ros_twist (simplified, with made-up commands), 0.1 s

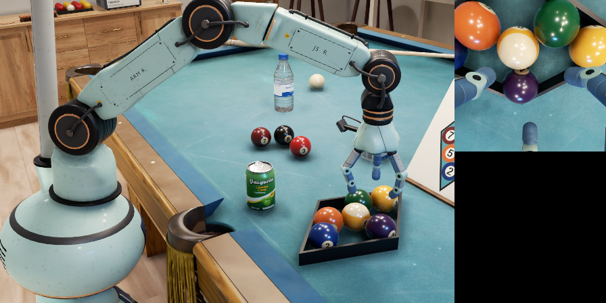R 500 -366 121, 1 -1 -100, 96 -28 2, 79, tips 0 -48 147, 41 24 147, -41 23 147. Base. Camera -173 -1098 664, 37 83 -42, 90 -43 -6

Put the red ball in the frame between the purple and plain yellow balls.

twist: {linear: {x: 0.044, y: 0.232, z: 0.049}, angular: {x: -0.02, y: -0.02, z: -0.11}}
gripper: {position: 0.079}
thumb: {thumb_x: 0.000, thumb_y: 0.000, thumb_z: 0.000}
index: {index_x: 0.000, index_y: 0.000, index_z: 0.000}
middle: {middle_x: 0.000, middle_y: 0.000, middle_z: 0.000}
cmd_vel: {linear: {x: 0.000, y: 0.000}, angular: {z: 0.00}}
